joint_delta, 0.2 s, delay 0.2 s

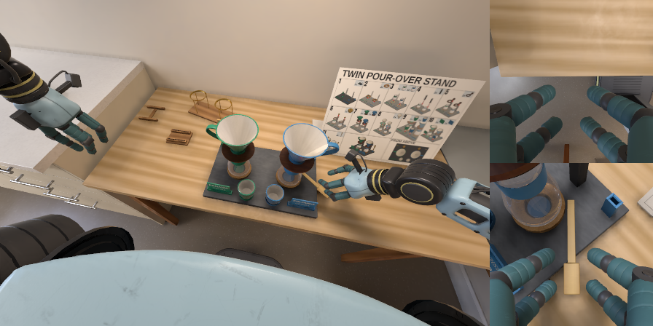R joints 57 83 -76 134 73 -47 92, 403 -198 863, 33 41 -85, 77 -63 0, 30, tips 19 -23 131, 19 23 131, -19 23 131, -19 -23 131. L joints 125 106 -100 124 -84 115 -70, 303 438 1021, 0 0 -100, -1 -100 0, 30, tips 18 23 131, 19 -23 132, -19 -17 131, -19 17 131. Torso joints 655. Base. Head 12 57. Camera 120 14 1342, 53 11 -84, 20 -98 0

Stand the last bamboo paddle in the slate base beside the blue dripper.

R463481474472448541505501m500500500 Li500500500m500500500r500500499
